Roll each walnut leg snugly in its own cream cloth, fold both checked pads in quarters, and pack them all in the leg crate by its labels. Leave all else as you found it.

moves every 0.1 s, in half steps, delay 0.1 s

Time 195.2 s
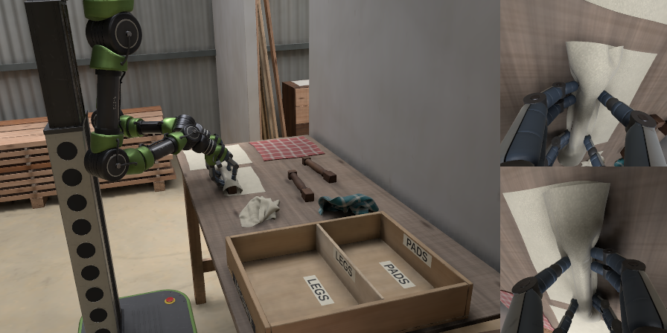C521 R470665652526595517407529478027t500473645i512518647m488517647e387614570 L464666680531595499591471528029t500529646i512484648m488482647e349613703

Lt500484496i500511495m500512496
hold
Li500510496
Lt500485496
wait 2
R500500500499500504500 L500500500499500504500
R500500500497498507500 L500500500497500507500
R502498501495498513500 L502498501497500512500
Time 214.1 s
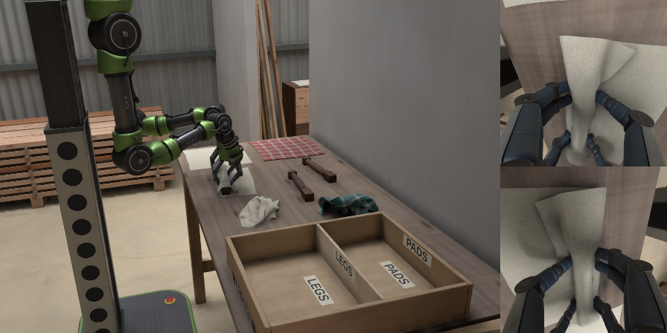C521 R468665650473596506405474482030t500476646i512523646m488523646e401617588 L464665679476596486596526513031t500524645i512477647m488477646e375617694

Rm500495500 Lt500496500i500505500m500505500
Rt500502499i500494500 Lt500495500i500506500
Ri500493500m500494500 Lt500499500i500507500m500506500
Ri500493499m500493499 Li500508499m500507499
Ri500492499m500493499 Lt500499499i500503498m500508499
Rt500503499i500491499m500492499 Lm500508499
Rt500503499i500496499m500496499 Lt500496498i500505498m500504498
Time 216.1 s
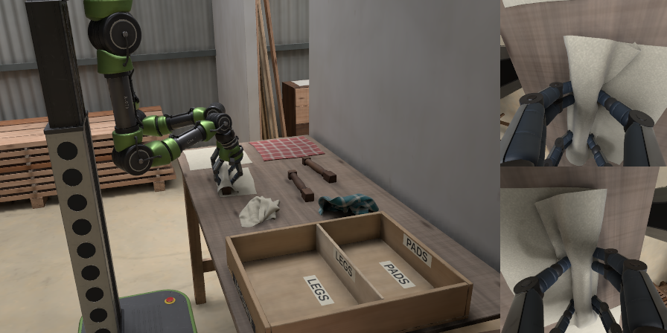C521 R468665650473596506405474482028t500474646i512520648m488518647e401617588 L464666679476596486596525513028t500526645i512481647m488480647e375617694

R490496498502502484500 L490494498502498484500
R488494497504502478500 L488492497504498478500
R486492497506502474500 L486492497504498474500
R486492497506502470500 L484492496505498472500
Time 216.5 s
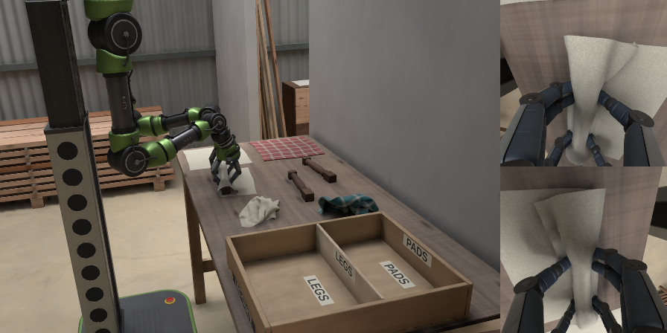C521 R467664650481598507403482483028t500474646i512520648m488518647e397617585 L463665678485598487598517514028t500526645i512481647m488480647e369617695

R484494498504504467500 L484494496506496470500
R484494496504504467500 L484494496506496468500
R484494496504504467500 L484496496505496465500
R484494496506504468500 L484496496505496465500
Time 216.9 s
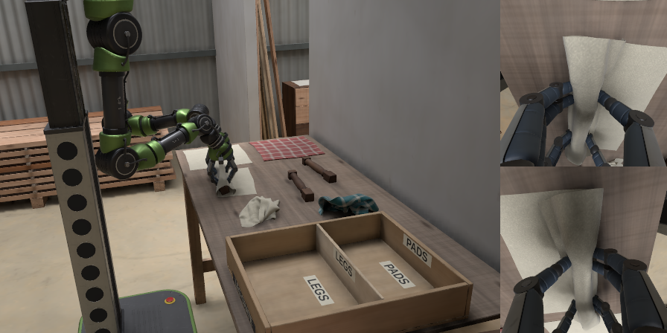C521 R465663650499600510401500484027t500474646i512519647m488518647e391616577 L461664678502600490599500516028t500526645i512481647m488480647e359616698

R484496496507504466500 L484498498504496467500
R484498496507504466500 L484498498504496467500
R484498496505504465500 L484498498504496467500
R484500496504504467500 L484500496507496466500
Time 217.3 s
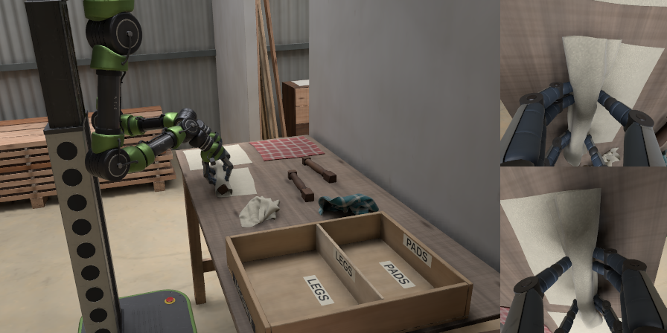C521 R463663649518598513403519487027t500474646i512519647m488518647e387614569 L460663678521598494596480518028t500526645i512481647m488480647e348613702

R484500496504502467500 L484500496507496466500
R484502496504502467500t500516495 L486502497507498466500
R484502496505504465500 L486504497504498467500
R486504497507504466500 L486504497504498467500
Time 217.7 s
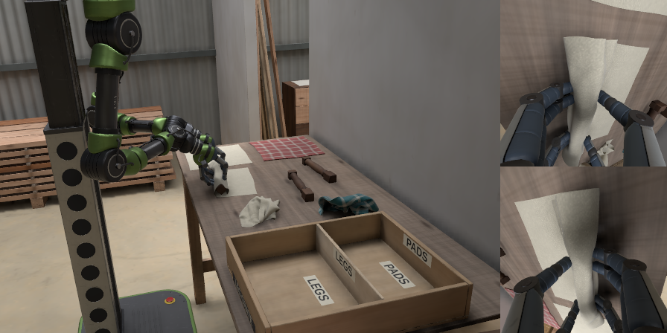C521 R461663649536592515408538489027t500474646i512519647m488519647e387612561 L458663677540592498590461519028t500526645i512482646m488480647e340610708

R486504497507504466500 L486504497504496467500
R486504497506504468500 L486504497504496467500
R488502497506504470500 L488504497504496467500
R490504498504504474500 L488504497505498472500
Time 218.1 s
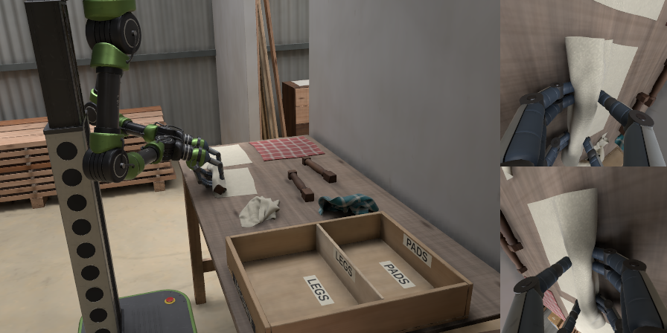C521 R459664648553583517417555492027t500474646i512518647m488519647e391611556 L456664677556583501581445519028t500526645i512482646m488480647e338608715

R493504497504502478500 L491502496503498475500
R494502498503502482500 L494500498503498482500
R494500498503502488500 L495500496501498487500
R496500500501502492500 L496500499501498492500
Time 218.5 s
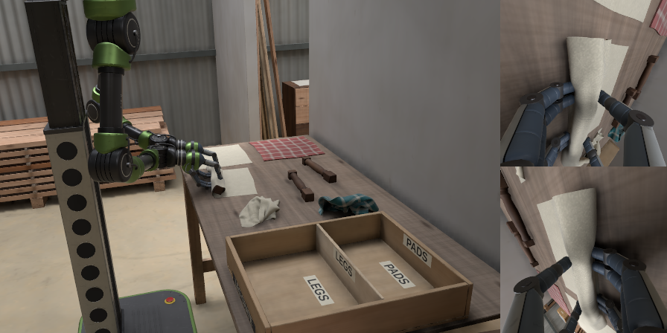C521 R458664648565574518425566494027t500474646i512518647m488519647e395611555 L454665676567574504572433518028t500526645i512482646m488480647e339607720

hold
hold
hold
hold
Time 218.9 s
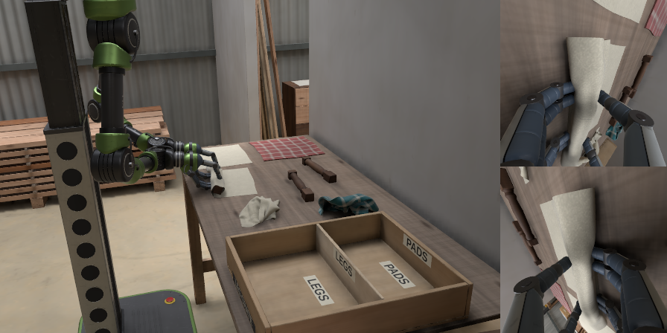C521 R458664648567572518428569495027t500474646i512518647m488519647e396611555 L454665676570571505570431518027t500526645i512482646m488480647e340607721

hold
hold
R498502499
R498504499501500503500 L498502499499500502500
R496506499 L498504499
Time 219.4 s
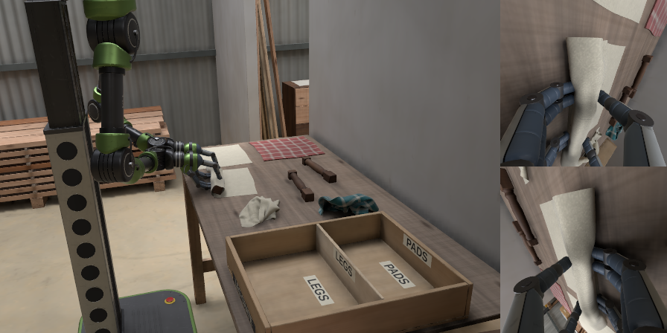C521 R458664648567572518428569495027t500474646i512518647m488519647e396611555 L454665676570571505570431518027t500525645i512482646m488480647e340607721

R496506499 L496504499499500504500
R496504499499500502500
R498504499
Lt500488496i500508497m500511496
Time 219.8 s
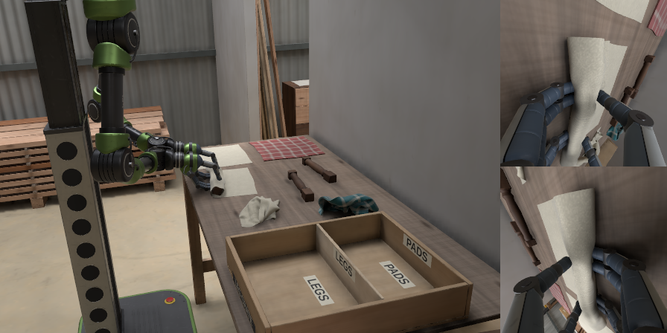C521 R457665648566572518427568495027t500474646i512518647m488519647e396611555 L454665676569572504571432518027t500525645i512483646m488480647e340607721

Lt500492498i500504499m500508498
Lt500494498i500503499m500506498
hold
R498502499t500515495i500491496m500489496 Li500502499m500505498
R494500498t500509498i500497498m500496498 L496498499t500497499i500498500m500501499
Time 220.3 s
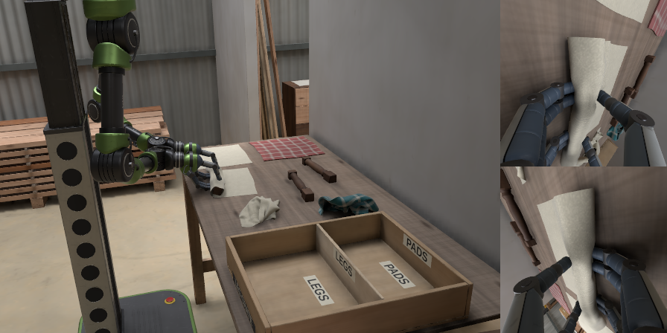C521 R457665648566573518427568495027t500474646i512518647m488519647e396611555 L454665676569572504571432518027t500526645i512483646m488481647e340607721

R491496496t500502499i500505499m500504499 L491494496t500499500i500493500m500496499
R487492495t500499500i500508500m500507500 L486490497t500501501i500492501m500494500
R485486494i500508500m500507500 L484486496i500492501m500494500
R483480495m500504500 L484480496t500501500m500497500
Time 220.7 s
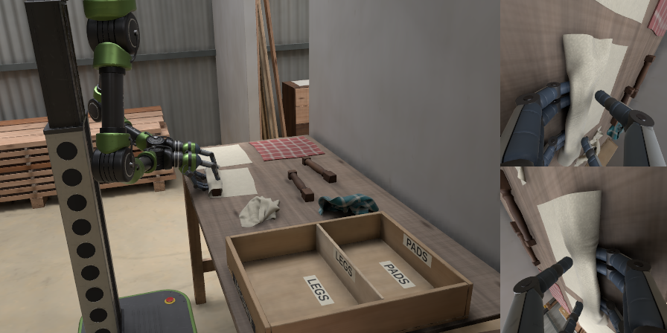C521 R456664647566573518427568495031t500475645i512523646m488523646e397611555 L452664676569573504571432519032t500526645i512477646m488476647e340607722

R484470496i500502500 L485470494i500499500
R488460497 L488460497
R494456498499500502500i500499500 L493458497
R499460497498500506500 L498460499500500504500
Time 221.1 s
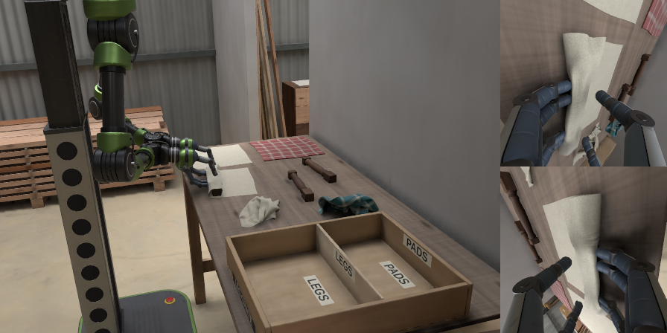C521 R454659647566573518427568495035t500473645i512526646m488526646e398610553 L450659675569573504571432518035t500526645i512474647m488475646e339605726

R505468498496500509500 L504468501500502511500
R514472497496500516500 L514474503500502517500
R523476496494500519500 L523478507501502520500
R532478496494500519500 L531478508500502522500
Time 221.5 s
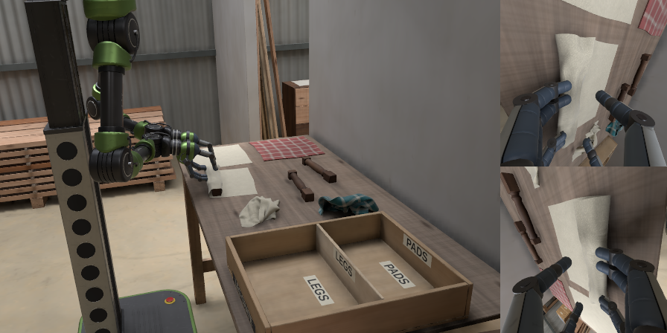C521 R455654646561577517422563494035t500473645i512525646m488526646e396609551 L451654675563577504576437518035t500526645i512474647m488475646e337605725

R538480496494500519500 L539480511500504522500
R543484496494500521500 L544482513500504522500
R547486495494500521500 L548486515500504522500
R549488496494498521500 L548488515500502522500
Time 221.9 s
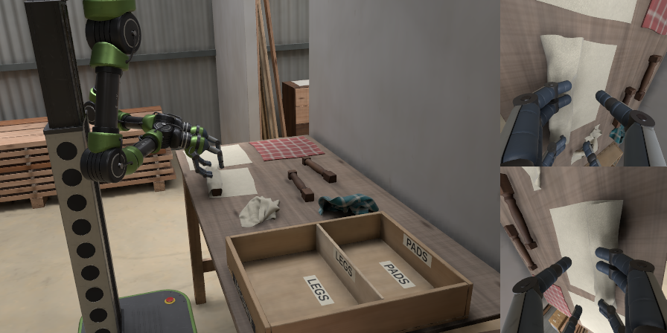C521 R461651646551585513415552492035t500473645i512525646m488526646e390610554 L457651677553585503583447517035t500526645i512474647m488475646e337607715

R549490496494498519500 L547490512500504522500
R546492497494498519500 L545492511500504522500
R545496496494500519500 L540496512500504522500
R542498497494500521500 L539500511500502522500
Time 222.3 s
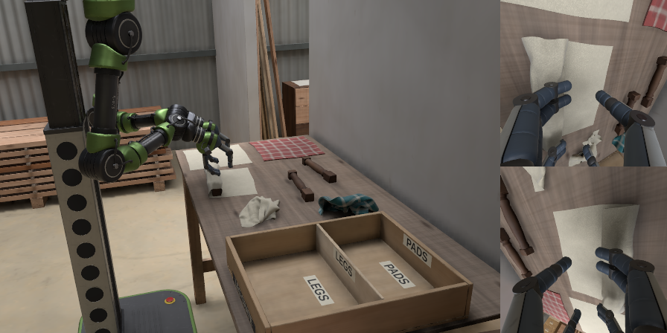C521 R469650645540591511410541489035t500473645i512525646m488526646e386612562 L465650679542591502590458515035t500526645i512474647m488475646e343612706

R540502497494500521500 L536504512500500522500
R538506496494500521500 L537506510500500522500
R538512496494500521500 L536510512500500522500
R538514498494500521500 L535514510500500522500
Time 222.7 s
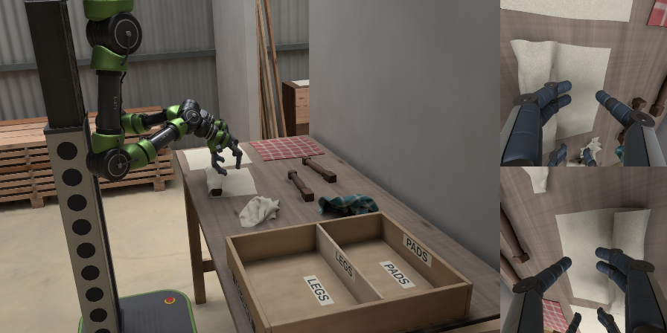C521 R475651644528596507405529488035t500473645i512525646m488526646e387614572 L471651681530595501594470515035t500526645i512474647m488475646e353615700

R538518498494498521500 L535516510500500522500
R538520498494498519500 L535520510500500522500
R536522497494500519500 L532522511500500522500
R533520498495500517500 L529522509501502520500
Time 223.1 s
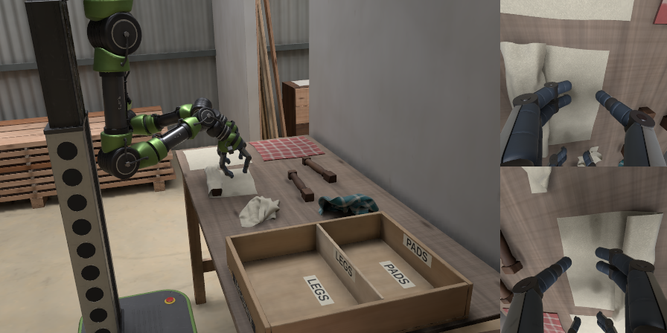C521 R482654644517599504402517486035t500473645i512525646m488526646e392616580 L477654683518598501597482515035t500526645i512474647m488475646e365616696

R529518498494500515500 L523518507500500515500
R522516498496500511500 L519516506499500513500
R516514498496500509500 L516512504500500511500
R513510499499500508500 L511510504501500509500
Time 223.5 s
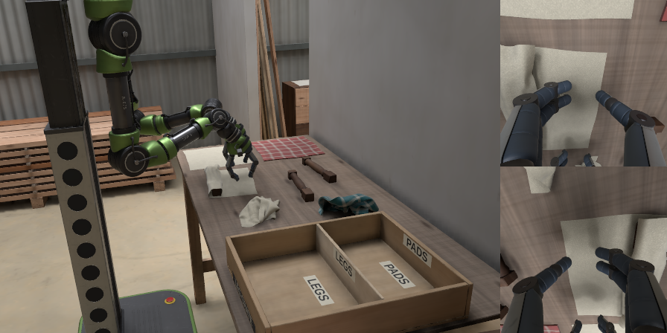C521 R487657644508600501401508486035t500473645i512525646m488526646e398617586 L481658685509600501599491515035t500526645i512474647m488475646e374617695

R507508499 L507506503
hold
hold
L498500499
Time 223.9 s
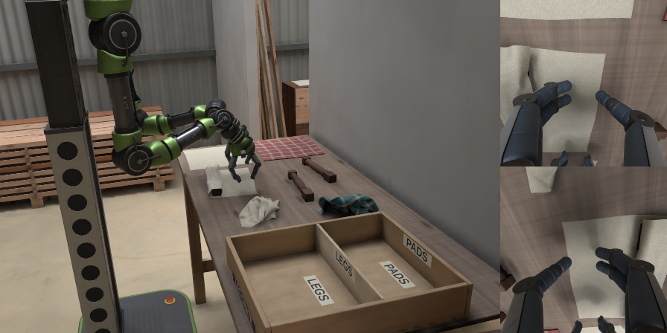C521 R488659644505600501401505486035t500473645i512525646m488526646e401617588 L482659685505600502599494515035t500526645i512474647m488475646e377617694

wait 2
R500504500 L500504500499500502500
R500510500499500502500 L500508500
R500516500 L502514501499502502500
R499520502499502504500 L502518501499502502500
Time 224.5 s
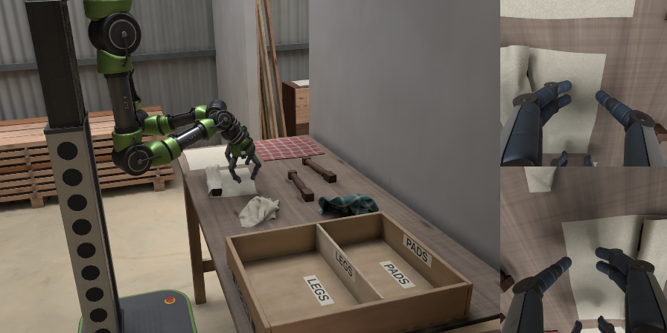C521 R488660644504600500401504486035t500473645i512525646m488526646e401617588 L483660685505600501599495515035t500526645i512474647m488475646e378617694

R499522502499502504500 L504522501499502504500
R499522502500502504500 L504524501
R499524502500502504500 L503524503500502504500
R500524500 L501524503500502504500
